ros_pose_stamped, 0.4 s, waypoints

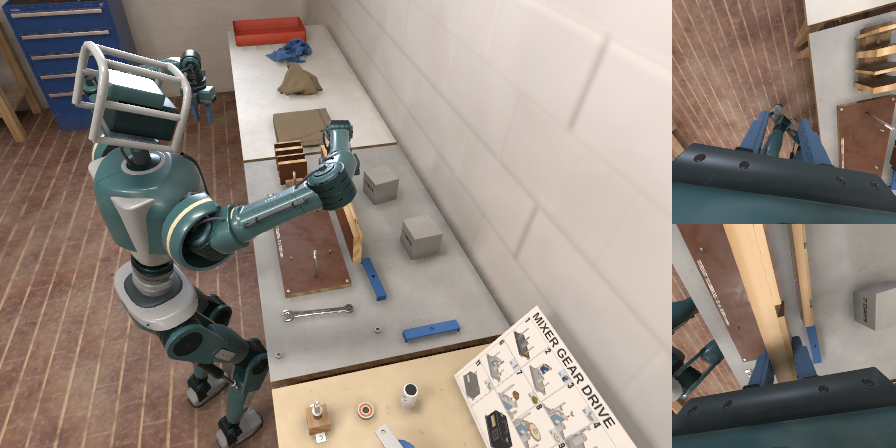R 485 -199 254, 0 0 -100, 86 -50 0, 24. L 381 397 293, 1 1 -100, 56 -83 0, 42. Base. Camera -218 -939 1065, 50 54 -68, 73 -68 1
right_pose: {position: {x: 0.4849, y: -0.1994, z: 0.2545}, orientation: {x: 0.867, y: 0.498, z: 0.000, w: 0.002}}
right_gripper: {position: 0.0238}
left_pose: {position: {x: 0.3813, y: 0.3972, z: 0.2928}, orientation: {x: -0.956, y: -0.294, z: -0.004, w: 0.002}}
left_gripper: {position: 0.0416}
base: {forward: 0.0000, left: 0.0000, turn_left: 0.000}

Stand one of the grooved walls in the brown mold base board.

right_pose: {position: {x: 0.4177, y: -0.0906, z: 0.2394}, orientation: {x: 0.865, y: 0.502, z: 0.000, w: 0.002}}
right_gripper: {position: 0.0012}
left_pose: {position: {x: 0.3812, y: 0.3971, z: 0.2928}, orientation: {x: -0.956, y: -0.294, z: -0.005, w: 0.002}}
base: {forward: -0.0001, left: 0.0000, turn_left: 0.000}
